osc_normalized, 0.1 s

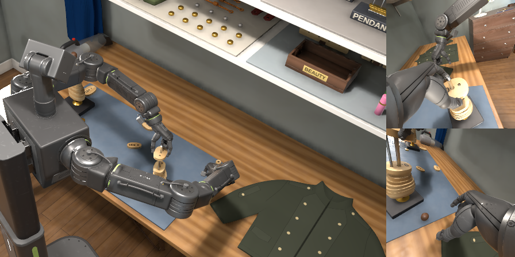R 539 -299 173, -19 15 -97, 62 78 0, 45, tips 13 0 105, 13 78 106, 6 36 62, -8 34 55, -18 33 50. L 427 -144 261, -35 -25 -90, -58 81 0, 30, tips 13 -10 105, 12 -67 106, 5 -38 53, -8 -36 47, -18 -35 43. Base. Camera -374 -1066 1596, 52 50 -70, 76 -64 11

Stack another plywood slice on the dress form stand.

[0.000, 0.000, 0.000, 0.000, 0.000, 0.000, -0.09, 0.000, 0.000, 0.000, 0.000, 0.000, 0.000, 0.000, 0.000, 0.000, 0.000, 0.000, 0.000, 0.000, 0.000, 0.000, 0.002, 0.002, -0.069, 0.000, 0.000, 0.000, 0.63, 0.000, 0.000, 0.000, 0.000, 0.000, 0.000, 0.000, 0.000, 0.000, 0.000, 0.000, 0.000, 0.000, 0.000, 0.000, 0.000, 0.000, 0.000]
